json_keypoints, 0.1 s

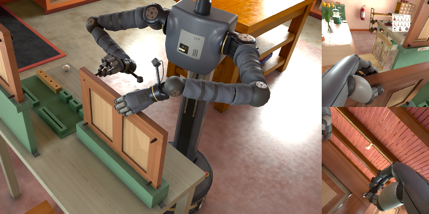R 470 -238 355, 98 -20 -9, 13 23 96, 9, tips 16 33 124, 24 56 125, 5 57 125, -10 43 56, -22 42 51. L 599 -40 380, -19 -69 -70, -94 32 -6, 18, tips 16 -34 123, 21 -68 126, 4 -67 126, -14 -66 122, -27 -64 109. Base. Camera 1399 509 1194, -69 -33 -65, -51 86 10
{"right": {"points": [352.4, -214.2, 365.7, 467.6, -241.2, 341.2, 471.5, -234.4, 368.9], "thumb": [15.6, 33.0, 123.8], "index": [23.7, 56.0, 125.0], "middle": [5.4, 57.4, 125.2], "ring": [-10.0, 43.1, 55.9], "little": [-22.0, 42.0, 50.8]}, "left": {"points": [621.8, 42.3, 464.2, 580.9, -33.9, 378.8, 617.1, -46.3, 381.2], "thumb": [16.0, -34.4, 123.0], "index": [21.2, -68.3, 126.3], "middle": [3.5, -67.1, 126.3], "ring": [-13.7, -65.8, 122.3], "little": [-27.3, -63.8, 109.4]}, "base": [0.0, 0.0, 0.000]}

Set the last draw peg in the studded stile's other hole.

{"right": {"points": [352.9, -214.5, 365.4, 468.7, -240.3, 345.0, 471.4, -235.6, 364.2], "thumb": [15.5, 38.6, 122.0], "index": [23.2, 53.7, 124.5], "middle": [5.5, 53.4, 123.5], "ring": [-10.3, 42.5, 56.1], "little": [-21.6, 42.0, 50.7]}, "left": {"points": [622.7, 41.1, 462.1, 588.2, -37.0, 377.0, 610.3, -44.7, 378.3], "thumb": [16.4, -67.0, 106.9], "index": [20.6, -47.0, 119.5], "middle": [4.2, -58.3, 123.4], "ring": [-13.1, -63.7, 121.7], "little": [-27.1, -61.7, 109.0]}}
